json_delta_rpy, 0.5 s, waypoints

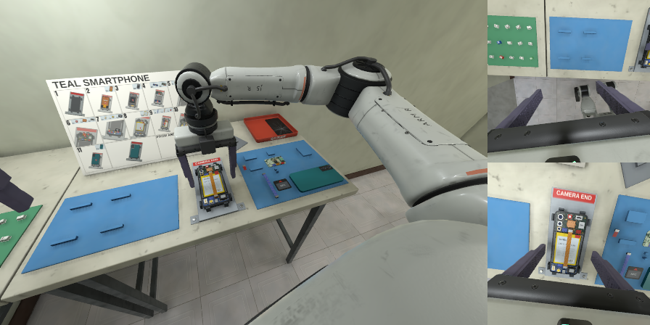R 474 -115 53, 0 0 -100, -19 -98 0, 109. L 418 249 208, 0 0 -100, 0 -100 0, 128. Head -28 42. Camera 144 -40 406, 65 -35 -67, -48 -88 0

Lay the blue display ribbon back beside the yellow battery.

{"right": {"position": {"x": -26.5, "y": -51.7, "z": 19.1}, "rotation": {"roll": 10.9, "pitch": 12.0, "yaw": -26.8}}, "left": {"position": {"x": -0.1, "y": -0.3, "z": 0.1}}}
